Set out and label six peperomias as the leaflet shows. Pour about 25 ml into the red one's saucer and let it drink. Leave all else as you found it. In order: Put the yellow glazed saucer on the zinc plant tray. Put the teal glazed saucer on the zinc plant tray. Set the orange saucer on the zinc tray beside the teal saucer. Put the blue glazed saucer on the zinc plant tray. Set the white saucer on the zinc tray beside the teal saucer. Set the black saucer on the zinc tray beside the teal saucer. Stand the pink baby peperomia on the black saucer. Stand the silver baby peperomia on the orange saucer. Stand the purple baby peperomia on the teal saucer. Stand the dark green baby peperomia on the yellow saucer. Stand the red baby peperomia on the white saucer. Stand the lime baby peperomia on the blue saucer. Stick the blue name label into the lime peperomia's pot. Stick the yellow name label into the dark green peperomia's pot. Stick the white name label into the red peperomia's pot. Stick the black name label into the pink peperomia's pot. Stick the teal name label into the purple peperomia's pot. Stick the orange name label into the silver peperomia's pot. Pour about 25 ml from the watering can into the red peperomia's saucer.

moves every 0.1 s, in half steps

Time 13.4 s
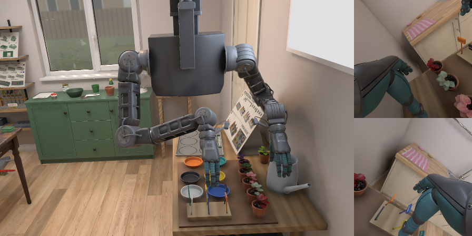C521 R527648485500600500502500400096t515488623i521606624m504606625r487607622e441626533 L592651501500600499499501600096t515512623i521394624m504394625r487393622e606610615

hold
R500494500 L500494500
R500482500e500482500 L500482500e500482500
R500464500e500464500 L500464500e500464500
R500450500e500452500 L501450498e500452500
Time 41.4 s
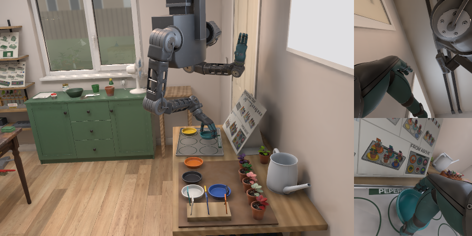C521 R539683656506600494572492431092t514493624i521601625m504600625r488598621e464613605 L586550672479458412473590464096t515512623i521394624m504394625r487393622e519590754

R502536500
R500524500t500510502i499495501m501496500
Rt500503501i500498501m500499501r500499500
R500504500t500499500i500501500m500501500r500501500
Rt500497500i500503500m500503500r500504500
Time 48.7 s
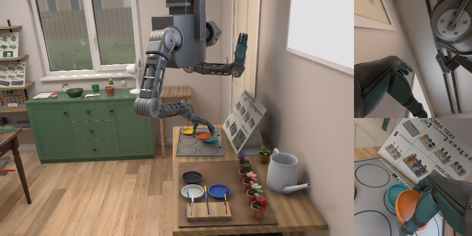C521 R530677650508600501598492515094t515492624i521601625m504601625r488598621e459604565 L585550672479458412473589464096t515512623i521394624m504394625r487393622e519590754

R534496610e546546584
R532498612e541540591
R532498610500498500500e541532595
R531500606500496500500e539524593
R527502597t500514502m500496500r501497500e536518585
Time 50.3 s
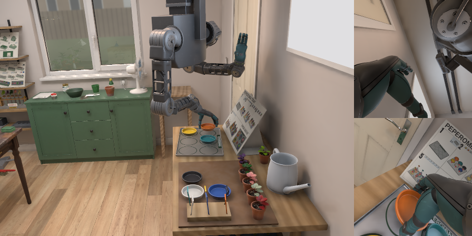C521 R540681686508600501598492518093t515492624i521601625m504601625r488598621e475614599 L585550672479458412473590464096t515512623i521394624m504394625r487393622e519590754

R498542500
R498536500
R498524500t500510502i499494501m500497500
R500512500t500503501i500498500m500499500r500499500
Rt500499500i500501500m500501500r500501500
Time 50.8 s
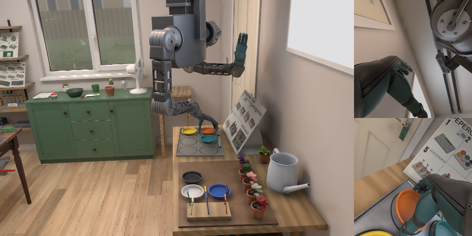C521 R540688686508600501598492518095t515491623i521601625m504601625r488598621e475614601 L586550672479458412473590464096t515512623i521394624m504394625r487393622e519590754

Rt500497500i500502500m500503500r500504500
Rt500496499i500504499m500506500r500505500
Rt500494498i500507497m500508498r500510499
Rt500496498i500504498m500504499
Rt500498499r500505500
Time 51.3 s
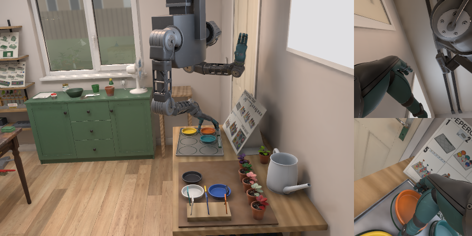C521 R540688686508600501598492518096t515485622i521608623m504609624r488608620e475614601 L586550672479458412473590464096t515512623i521394624m504394625r487393622e519590754

Rt500501500r500501500
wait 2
R500480500
R499458494t500496498i500505498m500505498r500505497e497500482
R499444470500502500500t500495498e490500461
R498448438498506500500e480496440
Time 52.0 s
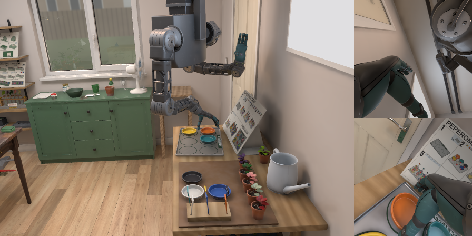C521 R540681685508600502598492518096t515483621i521611622m504612623r488612619e474614598 L586550672479458412473590464096t515512623i521394624m504394625r487393622e519590754

R497464407498510500500t500498499
R497482391500512500500
R497494381500512500500
R497496379500512500500e470472414
R499496381500512500500e474468415
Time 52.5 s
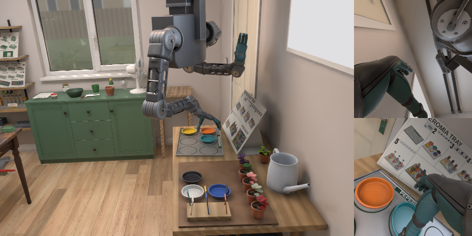C521 R539676658508600501599492508096t515482620i521612621m504613622r488613618e466610577 L585550672479458412473590464096t515512623i521394624m504394625r487393622e519590754

R499496381500512500500e473462419
R497496381500512500500e470458424
R496496383500512500500e470454428
R497496381498514500500e471452434
R497496381498514500500e472448438
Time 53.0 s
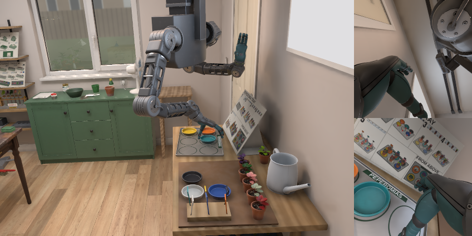C521 R539674627508600500600492498096t515482620i521612621m504613622r488613618e458599558 L586550672479458412473590464096t515512623i521394624m504394625r487393622e519590754

R497496381500512500500e472444440
R497494381500512498500e475442443
R497494381500512498500
R498494383500512500500
R498496383500512500500
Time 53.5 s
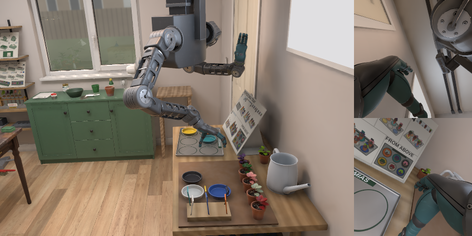C521 R538673597508600499599492487096t515482620i521612621m504613622r488613618e452584544 L585550672479458412473590464096t515512623i521394624m504394625r487393622e519590754

R497496381500514500500
R497496381500514500500
R497494381498512500500
R497494381498512500500e492448473
R495496381500512500500
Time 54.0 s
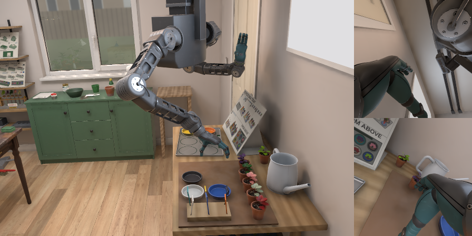C521 R537672567508600498597492476096t515482620i521612621m504613622r488613618e447570536 L585550672479458412473590464096t515512623i521394624m504394625r487393622e519590754

R497496381500512500500
R498496383500512500500
R498494383500514500500
R497494381500514500500
R496494385500512500500
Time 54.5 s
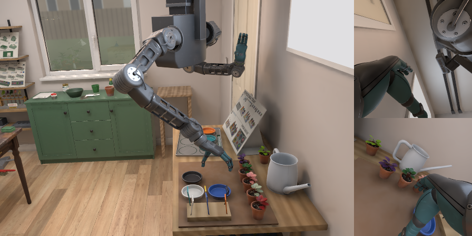C521 R536671537507600497593492465096t515481620i521612621m504613622r488613618e446562533 L585550672479458412473590464096t515512623i521394624m504394625r487393622e519590754

R498496395500510498500
R499496419500508498500
R499498445498506500500
R500498472
hold
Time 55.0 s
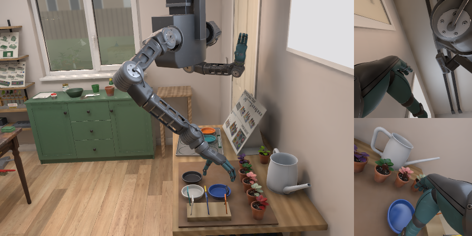C521 R536670518508600496591492459096t515482620i521612621m504613622r488613618e447559531 L586550672479458412473590464096t515512623i521394624m504394625r487393622e519590754

hold
R500500500
R500504500
R502520498
R504538497
R506560497e522546511
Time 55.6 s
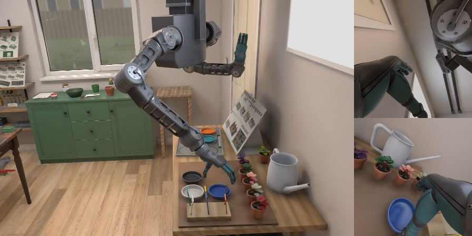C521 R536674518507600496591492459096t515481620i521612621m504613622r488613618e448562532 L585550672479458412473590464096t515512623i521394624m504394625r487393622e519590754

R504572497t500504502i500496502m500496502r500496502e525556516
R502566500m500497501
R500548500t500503502m500496502r500497502
R500524498t500504501i500497501m500498500
Rt499500500i499500500m500499500
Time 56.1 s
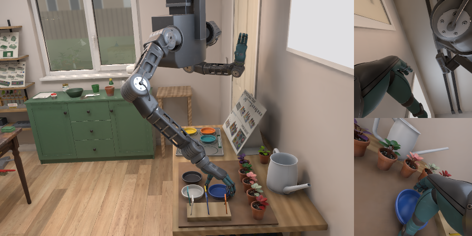C521 R536688517507600496591492459096t515485622i521608623m504609624r488610620e452573536 L586550672479458412473590464096t515512623i521394624m504394625r487393622e519590754

R500500498t500499500i500501500
Rt500503502i500496502m500495502r500494502
Rt500512503i500488503m500489502r500488502
Rt500513502i500487502
Rt500507501i500497500m500487500r500488500
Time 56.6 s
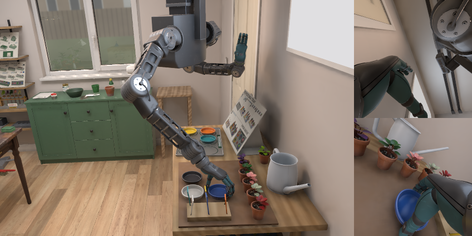C521 R536688517507600496591492459096t515491623i521601625m504601625r488600622e452574536 L586550672479458412473590464096t515512623i521394624m504394625r487393622e519590754

Rt500499500i500499501m500501500r500497500
Rt500504502i500497502m500501500
Rt499511503i500493502m500501500
hold
Rt500514503i500490501m500494500
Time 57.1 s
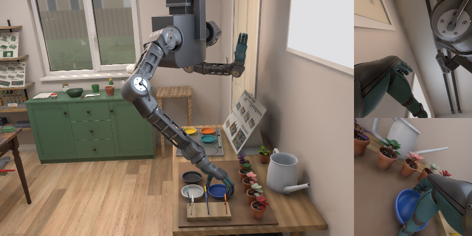C521 R536688517507600496591492459096t515490624i521601625m504602625r487598622e452573536 L585550672479458412473590464096t515512623i521394624m504394625r487393622e519590754

hold
hold
hold
R500482500
R499462506500498500500
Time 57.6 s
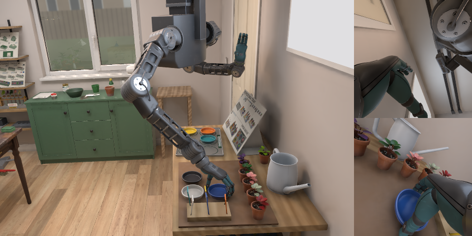C521 R536687517507600496591492459095t515490624i521601625m504601625r487598622e452573536 L586550672479458412473590464096t515512623i521394624m504394625r487393622e519590754

R491452532500490500500
R480458566500478500500
R472472593500468500500
R470480602500464500500
R468488606502464500500
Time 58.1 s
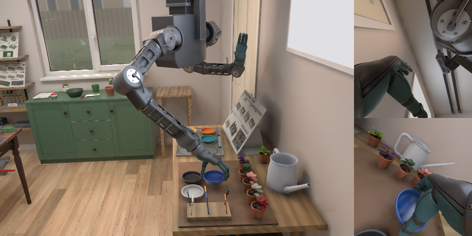C521 R532678534508600497597492478095t515490624i521601625m504601625r487598622e445564534 L586550672479458412473590464096t515512623i521394624m504394625r487393622e519590754

R468494606502464500500
R468498606500462500500
R469500608500462502500e494496501
R467502609500464502500e498500500
R470502606500464500500e500504502
